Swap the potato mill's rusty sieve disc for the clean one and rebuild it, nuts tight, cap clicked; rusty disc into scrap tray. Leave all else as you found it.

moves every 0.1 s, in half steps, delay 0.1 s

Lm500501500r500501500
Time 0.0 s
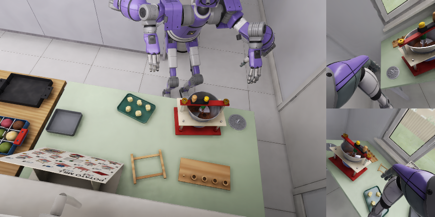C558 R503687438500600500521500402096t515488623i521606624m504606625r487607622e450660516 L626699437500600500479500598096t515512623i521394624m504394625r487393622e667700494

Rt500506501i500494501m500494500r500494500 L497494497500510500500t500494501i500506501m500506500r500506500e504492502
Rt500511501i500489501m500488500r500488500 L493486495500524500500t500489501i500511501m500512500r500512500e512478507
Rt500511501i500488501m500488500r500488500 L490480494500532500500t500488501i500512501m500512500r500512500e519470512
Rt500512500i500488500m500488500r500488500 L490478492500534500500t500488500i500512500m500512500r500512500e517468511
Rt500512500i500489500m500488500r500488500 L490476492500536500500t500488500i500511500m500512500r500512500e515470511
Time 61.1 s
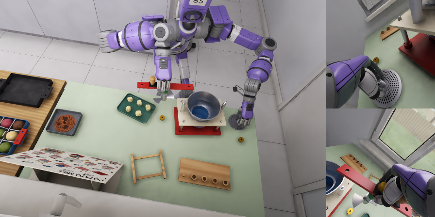C558 R516677391500600500505500400023t515526624i521564625m504564625r488564621e450662437 L631754395499600500499500600035t515478624i522428625m504428625r487427622e665696487

Lt500493500i499504500m500505500r500506500
Li500504500r500506500
Rt501519494i499490497m500493497r500497499 Lt500495500i500504500m500505500r500506500
Lt500496500i500504500m500505500r500506500
Lt500496500i500504500m500505500r500506500
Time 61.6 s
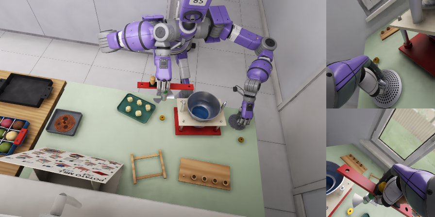C558 R516677391500600500505500400023t515526624i521564625m504564625r488564621e450662437 L631754395499600500500500600021t515470624i521434625m504435625r487437622e665696487

Lt500496500i500504500m500505500r500506500
Lt500496500i500504500m500505500r500506500
Lt500495500i500504500m500505500r500506499
Lt500495500i500504500m500505500r500506499
Lt500495500i500504500m500505500r500505500
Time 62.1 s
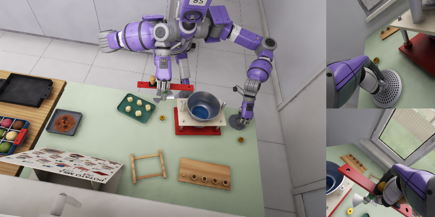C558 R516677391500600500505500400023t515526624i521564625m504564625r488564621e450662437 L631754395499600500499500600007t515464625i521440625m504443625r487446621e665696487

Lt500501500i500505500m500505500
Lt500497499i500501500m500501500r500499500
Lt501491497i500503499m500501499r500499500
Lt501485495i500504498m500501498
Lt501486495i500506497m501503498
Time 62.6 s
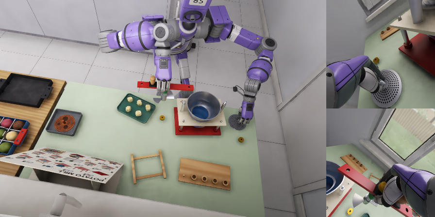C558 R516677391500600500505500400023t515526624i521564625m504564625r488564621e450662437 L631754395499600500499500600004t515462624i521441626m504445626r487448622e665696487

Lt501489496m501504498
L500496500t500493498i499506498
L499478502m500503499
L497454501500502500500e504478502
L487428499500504500500t501491497e503468499
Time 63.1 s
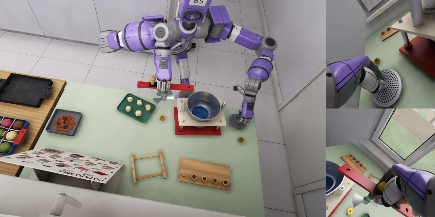C558 R516677390500600500505500400023t515526624i521564625m504564625r488564621e450662437 L631751396499600500500500600003t515461624i521441625m504445625r487448622e665695487

L477404499500508500500i499507498e499464493
L472394499500510500500t501489497i499508498e499464493
L474394500500508500500t501488496i499509497m500504498e493464484
L475394498500508500500e491464481
L473392497500510500500r500501500e488460478
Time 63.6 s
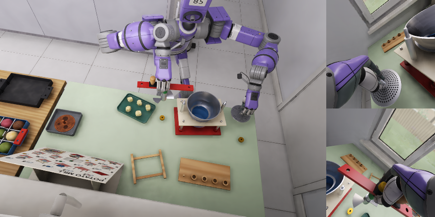C558 R516677390500600500505500400023t515526624i521564625m504564625r488564621e450662437 L625725395499600500506500600002t515460624i521441626m504445625r487448622e665686485

L472398499500510500500i500509497m501504498e489462480
L472396499500508500500e486458477
L468396500500510500500e481456477
L460404498500514500500
L434438497502522501500
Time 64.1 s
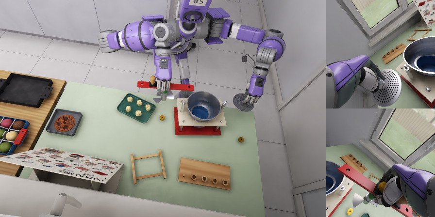C558 R516677391500600500505500400023t515526624i521564625m504564624r488564621e450662437 L617698395499600500516500599002t515460624i522441625m504445625r487449622e661675479

L408472497500530500500
L396492496500534500500
L395498498500534500500e463490454
L391500496499536502500e459492453
L393504497499536502500e455496451
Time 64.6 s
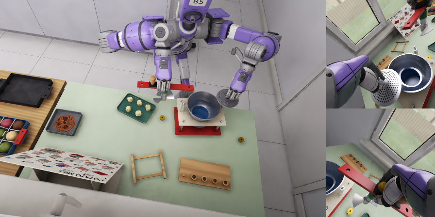C558 R516677391500600500505500400023t515526624i521564625m504564624r488564621e451662437 L592692394500600500543500590002t515460624i522441625m504445625r487449622e652670467

L404524497500532500500e458508455
L421552498500526500500e470522464
L442578498499520502500e484538476
L463586500499512502500e496542488
L480560502500506500500
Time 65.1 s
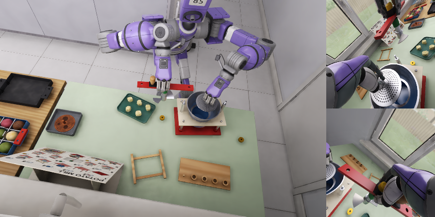C558 R516677390500600500505500400023t515526624i521564625m504564624r488564621e450662437 L570707393499600501564500576002t515460624i522441625m504445625r487449622e643676456

L493520501
L500500500
L502500501499500502500
hold
hold
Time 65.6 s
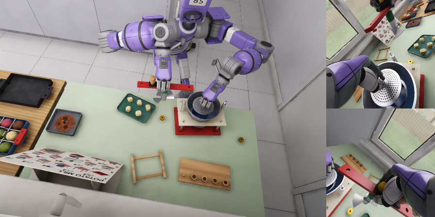C558 R516677390500600500505500400023t515526624i521564625m504564624r488564621e450662437 L569710393499600500565500576002t515460624i522441625m504445625r487449622e643678456

L501534503
L502570505
L505580504
L504566502
L500546500
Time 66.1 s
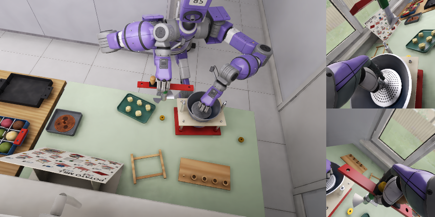C558 R516677390500600500505500400023t515526624i521564625m504564624r488564621e450662437 L570724394499600500565500576002t515460624i522441625m504445625r487449622e645686457

L499528502e502508501
L499514502
hold
hold
hold
Lt501492498i499507498m500503499
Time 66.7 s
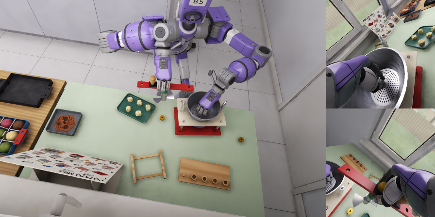C558 R516677391500600500505500400023t515526624i521564625m504564624r488564621e451662437 L569728394499600500565500576002t515460624i522441626m504445625r487449622e645687457

Lt500497499i500503499m500501499
L500500500500498500500t500501500i500499500m500499500r500499500
L500492500i500499500r500498500
L500454500t500502500i500498500m500498500r500497500
L500412500t500502500i500498500m500497500r500497500
L500388500t500506500i500495500m500494500r500493500e487442495
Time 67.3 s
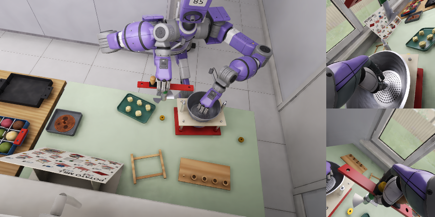C558 R516677390500600500505500400023t515526624i521564625m504564624r488564621e451662437 L569722394499600500564501576007t515463625i522439626m504443625r487446622e645686457

L502390501t500512500i500490500m500489500r500485500e486440497
L519396501500498500500t500514500i499489500m500487500
R506498500 L542412504501496498500i499493500m500491500r500489500
R542496502 L573442506500494500500i500499500r500494500
R581496503 L596476507500492500500
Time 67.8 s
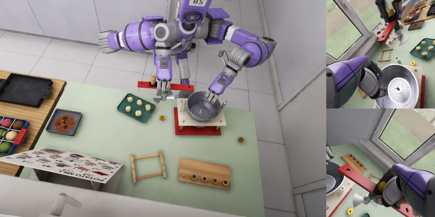C558 R517677391500600500505500400023t515526624i521564625m504564624r488564621e451662437 L575695394500600500563500578035t515478625i521427626m504428625r487430622e644672458

R602498503e574470463 L614494506502490501500e550506551
R602498503e578470467 L612498507502490501500
R596496503e581474471 L607496507500490500500
R596498503e583476476 L607498507501490498500
R600498504500502500500 L610498506501490498500
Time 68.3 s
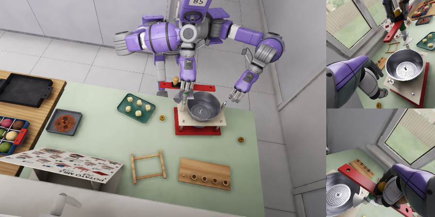C558 R543677391500600500505500400023t515526624i521564625m504564624r488564621e470655428 L604693396499600500556500583035t515478625i522428626m504428625r487427622e656674471

R598500504 L601500507500490500500
R594514504t500519495r499498500 L565500505
R581534503 L523500503
R549564501e534520486
R515584500e500532485
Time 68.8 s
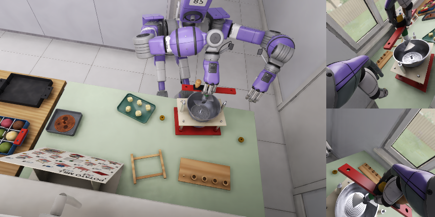C558 R567682392499600500504500400023t515526624i521564625m504564624r487564622e492653424 L622693398499600500551500586035t515478625i522428626m504428625r487427622e661676479

R497580501e486534486 L498500499
R497560501
R502530501
R500510500
Rt499519495r500497499
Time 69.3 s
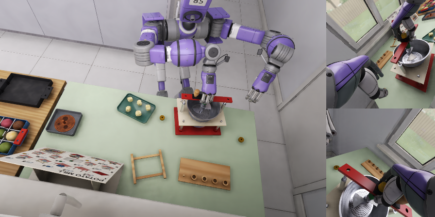C558 R568698392500600500504500400023t515526624i521564625m504564624r487564622e492660421 L622693398499600500551500586035t515478625i522428626m504428625r487427622e661676479

hold
hold
hold
R500500500
R500504500499498497500
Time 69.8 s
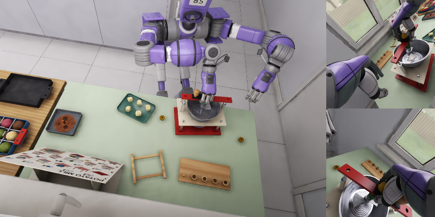C558 R568698392500600500504500400023t515526625i521564625m504564624r487563622e492660421 L622693398499600500551500586035t515478625i522428626m504428625r487427622e661676479

R499508502499496497500
R499508502501494498500
R500508500501494498500
R500508500500496496500
R502508501500496496500
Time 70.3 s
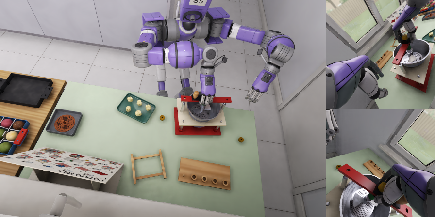C558 R568701392502600500508500400023t515526625i521564625m504564624r487563622e490662420 L622693398499600500551500586035t515478625i522428626m504428625r487427622e661676479

R500506500
hold
hold
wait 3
R500500500
R502506501
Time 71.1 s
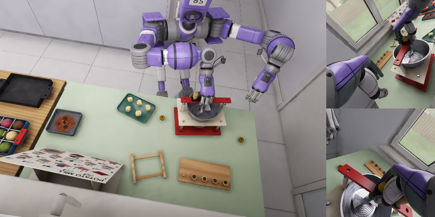C558 R568702392503600500509500400023t515526625i521564625m504564624r487563621e489664420 L622693398499600500551500586035t515478625i522428626m504428625r487427622e661676479

R500510500
R500508500
R500508500
R500510500
R500510500
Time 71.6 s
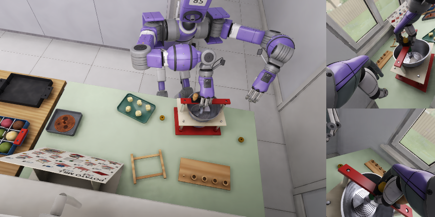C558 R568705392503600500509500400023t515526625i521564625m504564624r487563621e489665419 L622693398499600500551500586035t515478625i522428626m504428625r487427622e661676479

R500508500
R499508502
R499510502t499519494m501494498r501497499
R500508500
R500506500
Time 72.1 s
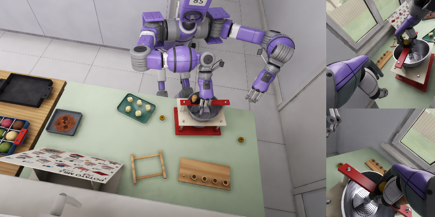C558 R568708392504600500509500400023t515526624i521564625m504564625r487563621e488667419 L622693398499600500551500586035t515478625i522428626m504428625r487427622e661676479

hold
hold
R500498500
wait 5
R500500500t499513497i500493499m500496499r500498499 L507536473500490500500t500503500i499497500m500497500r500497500
Rt500503500i500498500m500499500r500499500 L513574447500478500500t500506500i499494500m500494500r500494500
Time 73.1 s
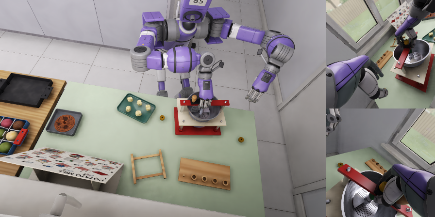C558 R568709392503600500509500400023t515526624i521564625m504564625r487563621e488667419 L622693398499600500551500586035t515478625i522428626m504428625r487427622e661676479

R500500500500498500500t500499500i500501500m500501500r500501500 L516592435500474500500
R500492500t500499500m500502500r500502500 L516590435500474500500
R500454500t500499500i500502500m500502500r500503500 L516588435498474499500e485526474
R496414500t500498500i500502500m500503500r500503500 L517590433498474499500e480526466
R480402502498496504500t500494500i500507500m500507500r500509500 L517588438498474499500e477528467
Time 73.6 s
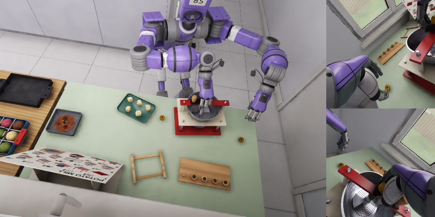C558 R568702392504600500510499401028t515524625i521566626m504566625r487566622e488662420 L626717380499600501529500596047t515484625i521422626m504422625r487422622e657685470

R457418504500494506500t500492500i500511500m500510500r500512500 L515594441498474499500e474534463
R427442504500492504500m500508500 L515594443498474499500e471532464
R403476505501492503500m500505500 L511592453498476499500
R394502506500490500500 L506558470498486499500
R396522507500490500500 L502522490498494499500
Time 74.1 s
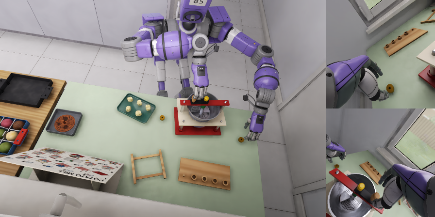C558 R553687393500600499516499401047t515516625i521577626m504577625r487578622e476659424 L630739367498600501509500600047t515484625i521422626m504422625r487422622e651692463

R406546509502492501500e403540536
R415566506502492501500e412546540
R427580504502492501500e420552541
R438590503500492500500e433552542
R455600503500492500500
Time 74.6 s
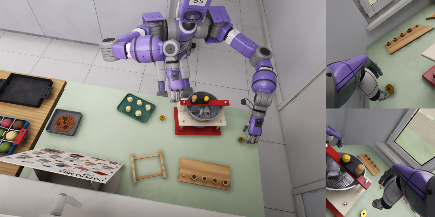C558 R527702395501600500525499403047t515515625i521578626m504578625r487578622e447673436 L630742365499600500506500600047t515484625i521422626m504422625r487422622e650693462

R473606502500492500500
R483606499500492500500 L501498498
R487612501502492501500
R487610501500492500500
R488602502500492500500e488532514
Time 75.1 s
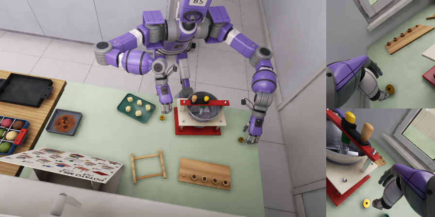C558 R521728395500600500531500405047t515515625i521578626m504578625r487578622e441685441 L630742365499600500506500600047t515484625i521422626m504422625r487422622e650693462

R493562501500494500500
R497522501
R500502500
R500500500
R500506500 L500506500
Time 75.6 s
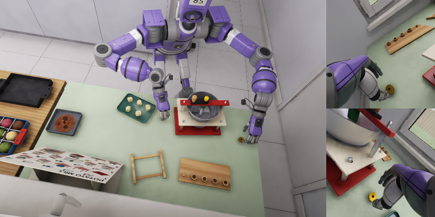C558 R520742396500600500535500406047t515515625i521578626m504578625r487578622e439689443 L630742365499600500506500600047t515484625i521422626m504422625r487422622e650693462

R499536497 L501536503
R498566495 L500566504
R499568497 L500568504
R500548500 L499550502
R500524500 L500524500
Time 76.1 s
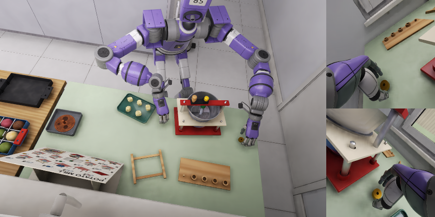C558 R519753395500600500535500406047t515515625i521578626m504578625r487578622e439693443 L630753366499600500506500600047t515484625i521422626m504422625r487422622e649698463

L500508500
hold
hold
Rt500505500i500497500m500498501r500497500 Lt500495500i500504500m500503500r500503500
R500500500t500511500i500491500m500492501r500492500 Lt500490500i500509500m500508500r500509500
Rt500514500i500487500m500488500r500488500 L500500500t500487500i500513500m500512500r500512500
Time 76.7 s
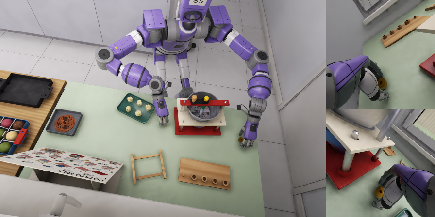C558 R519756395500600500535500406046t515517625i521577626m504577625r487578622e440695442 L630756366499600500506500600045t515483625i521423626m504423625r487422622e649700463

Rt500513500i500487500m500487500r500488500 Lt500488500i500513500m500512500r500513500
Rt500503499i500498499m500499499r500493500 Lt500496500i500507500m500505500r500506500
Rt501508497i500496498m500499498r500495500 Lt500499500i500504499r500505500
Rt501513496i500493498m500497498 Lt501493498i500506498m500501499r500505500
Rt501514496i499492498m500495499 Lt501487496i500508497m500503498
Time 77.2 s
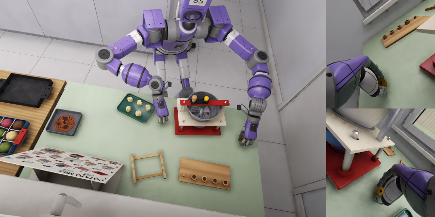C558 R519756395500600500535500406024t515528624i521567625m504568625r487563622e440695442 L630756366499600500506500600024t515474625i521435626m504434626r487437622e649700463

Rt501512497i499492498 Lt501483495i500509497m500504498
Rt501512497i499491498m500494499r500499500 Lt501485496i500510497
hold
Lm501505499
hold
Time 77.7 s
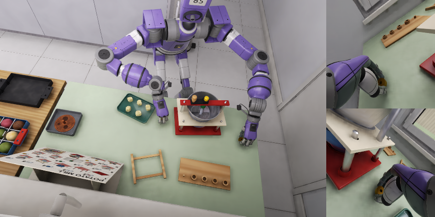C558 R519756395500600500535500406022t515529624i521565626m504567626r487561622e440695443 L630756366499600500506500600021t515472624i522436626m503434625r487441622e649700463

R500496500 L500496500
R502470501 L499472502500498500500
R503440499 L497444503500494500500
R504414500e498466499 L491418507500488500500
R507400499500498500500t500513496m501495498e502456496 L486404514500484500500
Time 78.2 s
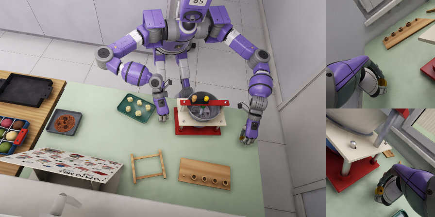C558 R520750395500600500535500406022t516529624i521565626m504566626r487561622e439693443 L630750366499600500504500600021t515472624i522436626m504435625r487441622e650697463

R507390499 L478400521500482500500e510450506
R509392499 L471406529502482501500t502485496e507450505
R512388498 L460406533500482500500e506450507
R514392497500498500500 L457412541500482500500
R517390496 L454414544502482501500
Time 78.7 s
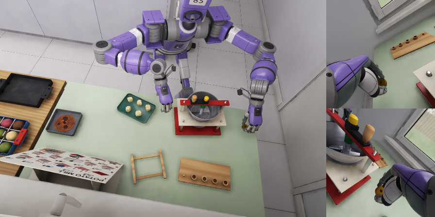C558 R522722395501600500536499407022t515529624i521565626m504566626r487561622e441681441 L623725372499600499488501599021t515472624i522436626m504435625r487441622e652685465

R526396495500498500500 L455416542503482499500
R549410490e555450462 L452416543503482499500
R568434487e568450456 L451420545502484501500
R568478487499498502500 L445428551502484501500
R551518491 L441446554502484501500
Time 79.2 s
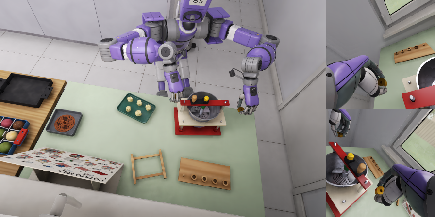C558 R534696392500600500538500407022t515529624i521565626m504567626r487561622e455669431 L609700386499600499470501595021t515472624i522436626m504435625r487441622e650671465

R526524495 L447484545500488500500e487474495
L460516535500492500500e493494495
L479522519e499504497
hold
L497500501
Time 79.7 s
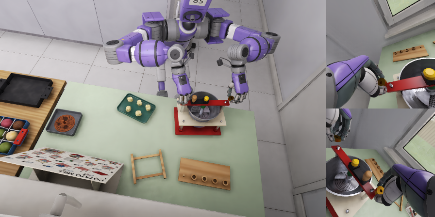C558 R539700391500600499538499408022t515529624i521565626m504567626r487561622e457670429 L599699394499600498462501592021t515472624i522436626m504435625r487441622e648669464

hold
R504500500t499512497 L497500501
R518502503 L486504498
R530504506 L473506497
R522506505 L477508497
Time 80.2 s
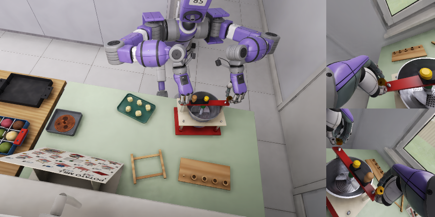C558 R543700392500600499538499408022t514529624i521565625m504567626r487561622e460669428 L596699394499600499462501593021t515472624i522436626m504435625r487441622e647669462

R508506501 L492506499
R500506500 L500506500t503485496i498510497m500505498
R500506500 L500506500
R500508500 L500508500
R500506500 L500506500
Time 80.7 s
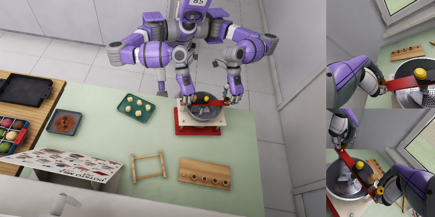C558 R544702392500600499538499408022t514529624i521565625m504566626r487561622e461670427 L595701394499600499462501593021t517472625i520436626m504435625r487441622e646669461

R500504500
hold
Lt500485496
Rt501513497i500493498
hold
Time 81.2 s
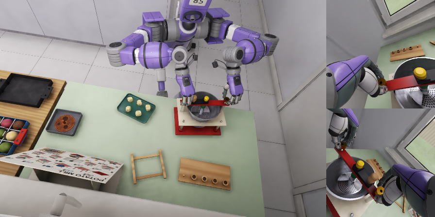C558 R544703392500600499538499408022t514529624i521565625m504567626r487561622e461670427 L595702394499600499462501593021t517472625i520436626m504436625r487441622e646670461

hold
L500500500
hold
L502500501
hold
L501500503t499485496
L497500501
